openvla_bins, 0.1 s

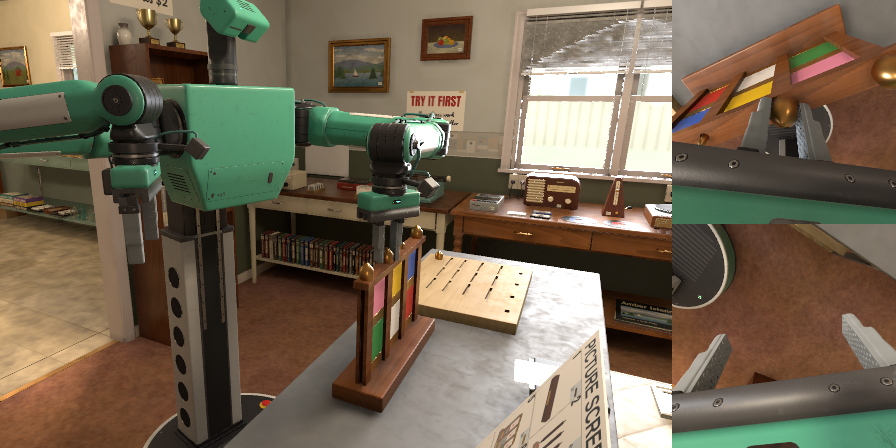R -290 28 701, -1 97 25, 20 25 -95, 110. L 96 58 878, -1 97 25, -87 11 -48, 25. Base. Camera 527, 1 -97 -25

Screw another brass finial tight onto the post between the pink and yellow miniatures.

128 128 128 128 128 128 255 128 128 128 127 167 138 0 128 128 128
